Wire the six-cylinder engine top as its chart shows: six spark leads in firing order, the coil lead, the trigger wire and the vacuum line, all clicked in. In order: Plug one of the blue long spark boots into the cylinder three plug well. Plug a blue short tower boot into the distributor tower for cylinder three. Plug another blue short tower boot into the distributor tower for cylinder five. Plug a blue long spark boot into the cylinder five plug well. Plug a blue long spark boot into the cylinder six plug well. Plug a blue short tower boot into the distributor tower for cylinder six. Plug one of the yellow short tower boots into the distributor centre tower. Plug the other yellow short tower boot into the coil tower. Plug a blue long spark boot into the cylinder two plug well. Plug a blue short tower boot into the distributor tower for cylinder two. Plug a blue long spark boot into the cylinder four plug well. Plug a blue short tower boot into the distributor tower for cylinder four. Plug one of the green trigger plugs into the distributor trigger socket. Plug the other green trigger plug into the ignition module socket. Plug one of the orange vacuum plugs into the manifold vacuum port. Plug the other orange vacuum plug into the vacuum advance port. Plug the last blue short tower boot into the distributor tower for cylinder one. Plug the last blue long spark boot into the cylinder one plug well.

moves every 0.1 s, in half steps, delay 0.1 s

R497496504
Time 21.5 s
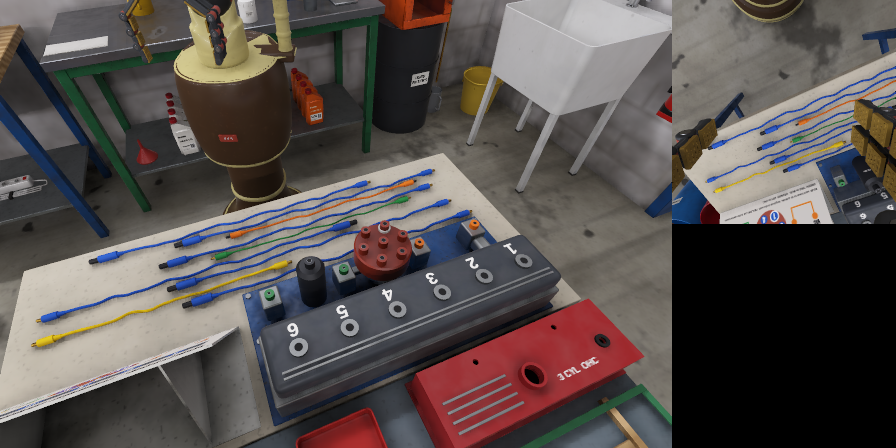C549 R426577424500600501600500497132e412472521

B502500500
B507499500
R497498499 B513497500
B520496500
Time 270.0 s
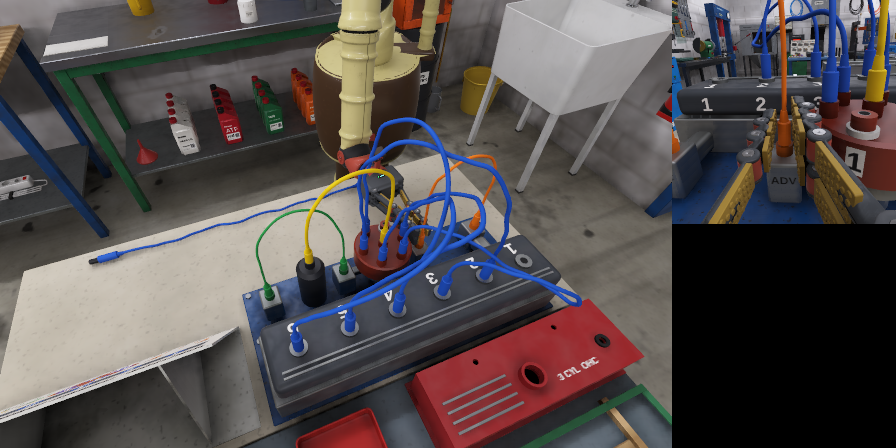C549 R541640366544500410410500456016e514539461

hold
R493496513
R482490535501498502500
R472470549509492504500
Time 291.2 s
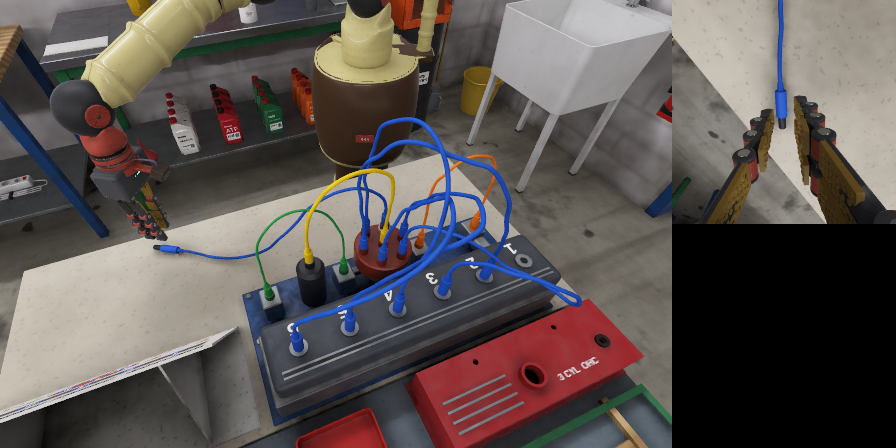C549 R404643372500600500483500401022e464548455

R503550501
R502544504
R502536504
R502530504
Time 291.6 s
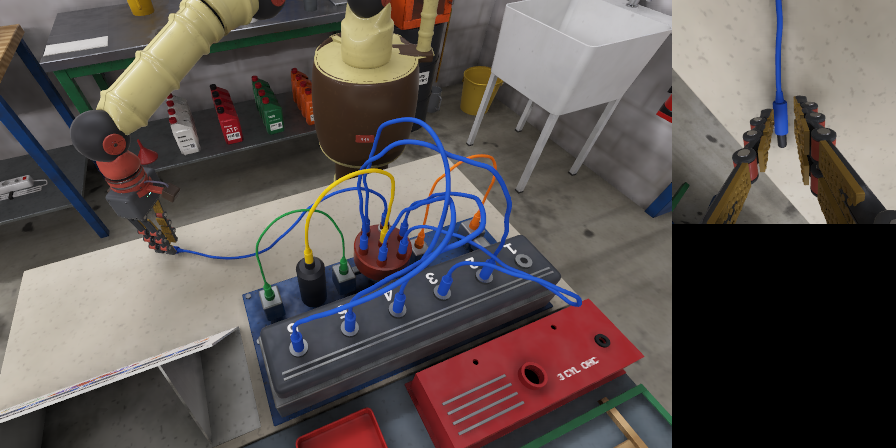C549 R404655372500600500483500402022e464554454

R503520501
R504512503
R504504503
hold
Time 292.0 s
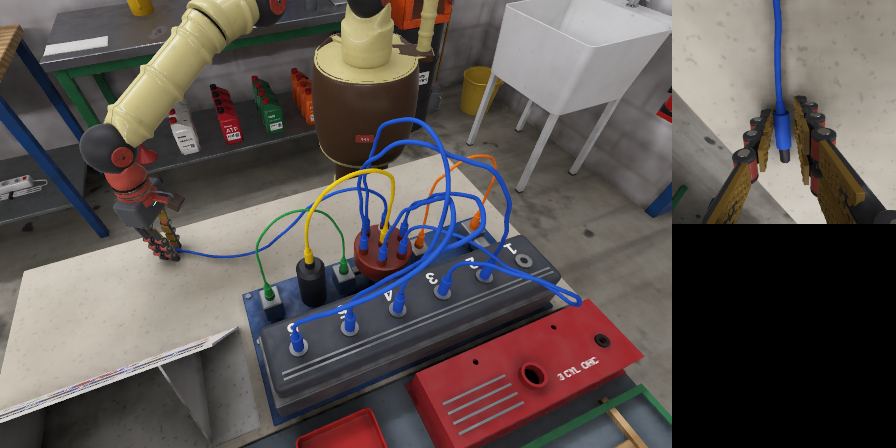C549 R404660372500600500483500402022e463557453

hold
hold
hold
R502502504498500501478
hold
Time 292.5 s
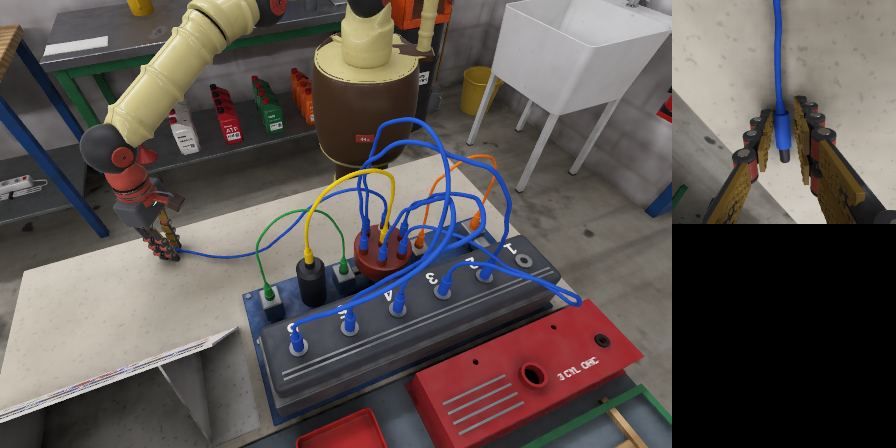C549 R404660372500600500483500402022e463557453

hold
hold
R502502504500500500500
hold
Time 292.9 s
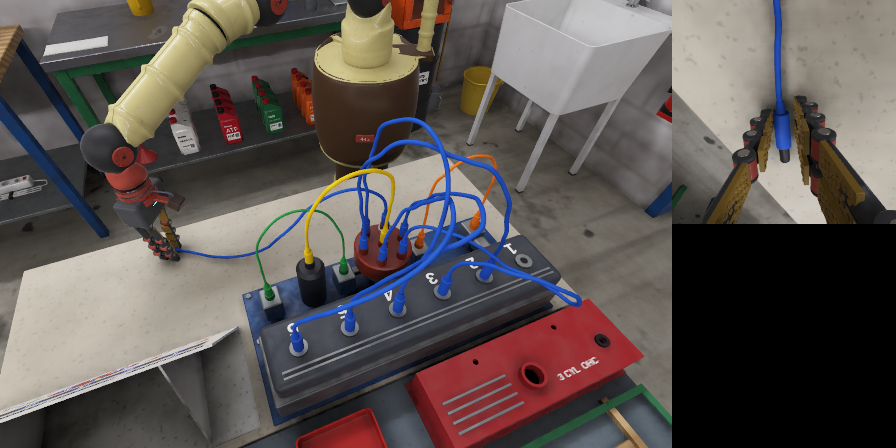C549 R404660372500600500483500402022e463557453

hold
hold
R504500503
hold
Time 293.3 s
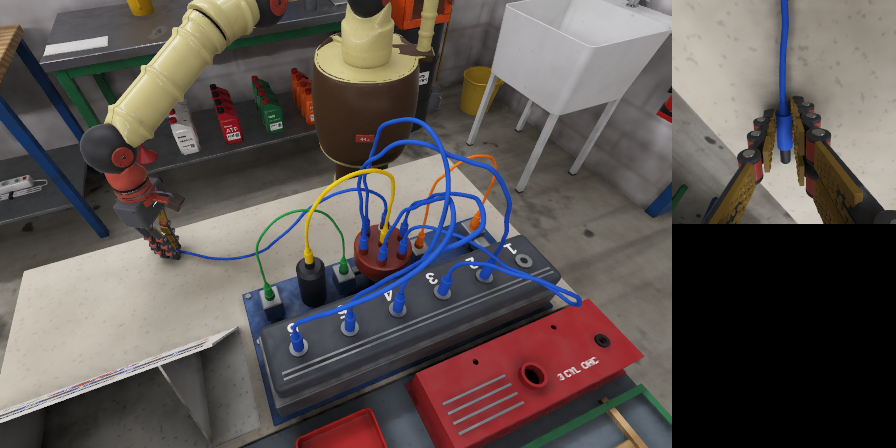C549 R404660372500600500482500402015e463557453

R504496503
R505476502499498498500
R512448501498492496500
R527422504499478494500
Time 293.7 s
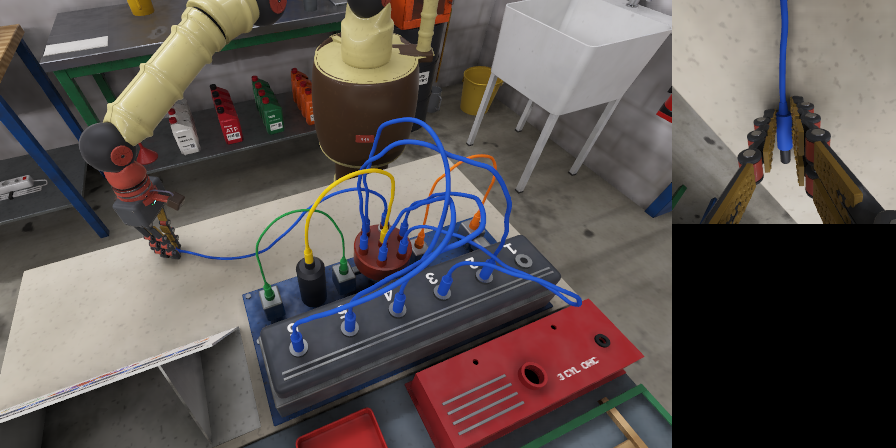C549 R405658372501600500484500401014e463556453

R545414507499464489500
R560426515501454488500
R567446523502448492500
R571462530503446494500
